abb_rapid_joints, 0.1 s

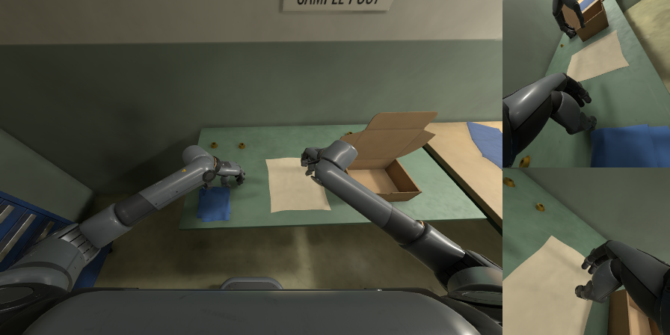R joints 12 51 -32 118 22 -68 49, 551 -229 144, 1 2 -100, 100 0 1, 36, tips 17 21 123, 26 73 124, 6 73 125, -15 74 120. L joints 24 44 -45 111 55 -57 -12, 509 76 90, 0 0 -100, -45 89 0, 29, tips 17 -25 123, 26 -69 124, 6 -72 124, -15 -73 121. Torso joints 743. Base. Head 0 52. Camera 125 0 690, 61 0 -79, 0 -100 0
T_ROB_R: MoveAbsJ [11.7,50.8,-31.9,118.1,22.0,-67.8,49.4], vmax, fine, tool0;
T_ROB_R: g_MoveTo 36.1;
T_ROB_R: Set_thumb [17.1,20.6,123.4];
T_ROB_R: Set_index [25.9,73.1,124.5];
T_ROB_R: Set_middle [5.6,73.4,124.5];
T_ROB_R: Set_ring [-15.0,73.7,120.5];
T_ROB_L: MoveAbsJ [23.7,44.1,-44.7,110.8,55.5,-56.6,-12.5], vmax, fine, tool0;
T_ROB_L: g_MoveTo 29.3;
T_ROB_L: Set_thumb [17.4,-24.7,123.0];
T_ROB_L: Set_index [25.6,-69.3,124.0];
T_ROB_L: Set_middle [5.6,-71.7,124.1];
T_ROB_L: Set_ring [-14.9,-73.0,120.8];
Set_torso [742.7];
Set_base [0.0,0.0,0.0];
Set_head [0.0,52.1];

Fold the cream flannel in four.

T_ROB_R: MoveAbsJ [13.7,50.4,-31.7,113.6,23.5,-65.5,47.3], vmax, fine, tool0;
T_ROB_R: g_MoveTo 36.3;
T_ROB_R: Set_thumb [17.2,20.4,123.4];
T_ROB_R: Set_index [26.4,73.1,124.5];
T_ROB_R: Set_ring [-15.4,73.7,120.5];
T_ROB_L: MoveAbsJ [24.8,39.9,-45.0,109.0,47.2,-57.9,-2.1], vmax, fine, tool0;
T_ROB_L: g_MoveTo 35.9;
T_ROB_L: Set_thumb [17.0,-20.3,123.3];
T_ROB_L: Set_index [25.8,-73.1,124.5];
T_ROB_L: Set_middle [5.6,-72.8,124.4];
T_ROB_L: Set_ring [-15.4,-73.6,120.8];
